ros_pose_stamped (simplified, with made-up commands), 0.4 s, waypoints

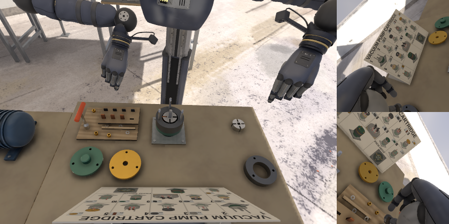R 409 -127 1045, 13 -23 -96, 97 25 7, 1, tips 15 33 123, 16 55 123, 6 44 71, -10 40 63, -21 39 57. L 420 367 1149, 1 0 -100, -91 42 -1, 5, tips 15 -32 125, 15 -61 126, 7 -44 74, -10 -40 66, -21 -39 59. Base. Camera 864 145 1490, -65 -11 -75, -23 97 6
right_pose: {position: {x: 0.4091, y: -0.1268, z: 1.0453}, orientation: {x: 0.611, y: 0.780, z: -0.054, w: 0.123}}
right_gripper: {position: 0.0011}
right_thumb: {thumb_x: 0.0154, thumb_y: 0.0334, thumb_z: 0.1230}
right_index: {index_x: 0.0164, index_y: 0.0555, index_z: 0.1235}
right_middle: {middle_x: 0.0062, middle_y: 0.0436, middle_z: 0.0712}
right_ring: {ring_x: -0.0099, ring_y: 0.0402, ring_z: 0.0626}
right_little: {little_x: -0.0214, little_y: 0.0392, little_z: 0.0566}
left_pose: {position: {x: 0.4201, y: 0.3669, z: 1.1486}, orientation: {x: -0.541, y: 0.841, z: -0.002, w: 0.002}}
left_gripper: {position: 0.0051}
left_thumb: {thumb_x: 0.0147, thumb_y: -0.0322, thumb_z: 0.1245}
left_index: {index_x: 0.0154, index_y: -0.0611, index_z: 0.1257}
left_middle: {middle_x: 0.0065, middle_y: -0.0436, middle_z: 0.0741}
left_ring: {ring_x: -0.0099, ring_y: -0.0402, ring_z: 0.0661}
left_little: {little_x: -0.0213, little_y: -0.0395, little_z: 0.0591}
base: {forward: 0.0000, left: 0.0000, turn_left: 0.000}

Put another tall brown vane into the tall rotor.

right_pose: {position: {x: 0.4090, y: -0.1270, z: 0.9176}, orientation: {x: 0.611, y: 0.780, z: -0.053, w: 0.123}}
right_gripper: {position: 0.0007}
right_thumb: {thumb_x: 0.0153, thumb_y: 0.0333, thumb_z: 0.1230}
right_index: {index_x: 0.0161, index_y: 0.0562, index_z: 0.1237}
right_middle: {middle_x: 0.0062, middle_y: 0.0439, middle_z: 0.0669}
right_ring: {ring_x: -0.0099, ring_y: 0.0407, ring_z: 0.0597}
right_little: {little_x: -0.0204, little_y: 0.0402, little_z: 0.0547}
left_pose: {position: {x: 0.4198, y: 0.3704, z: 1.1499}, orientation: {x: -0.538, y: 0.843, z: -0.001, w: 0.003}}
left_thumb: {thumb_x: 0.0148, thumb_y: -0.0316, thumb_z: 0.1239}
left_index: {index_x: 0.0149, index_y: -0.0613, index_z: 0.1249}
left_middle: {middle_x: 0.0065, middle_y: -0.0436, middle_z: 0.0743}
left_ring: {ring_x: -0.0099, ring_y: -0.0404, ring_z: 0.0661}
left_little: {little_x: -0.0211, little_y: -0.0394, little_z: 0.0591}
